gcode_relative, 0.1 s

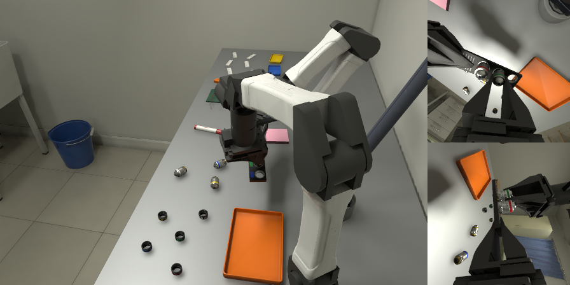R 221 -69 133, 24 94 -23, -3 25 97, 7. L 204 1 147, 3 -24 -97, -42 88 -23, 23. Camera 153 681 687, 19 -79 -59, -98 -22 -3

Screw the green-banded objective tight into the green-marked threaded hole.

T1 G91 G1 X0.0 Y0.0 Z0.0 A0.0 B0.0 C0.0 S0.0
T2 G91 G1 X0.0 Y0.0 Z0.0 A0.7 B-2.9 C-11.5 S12.7
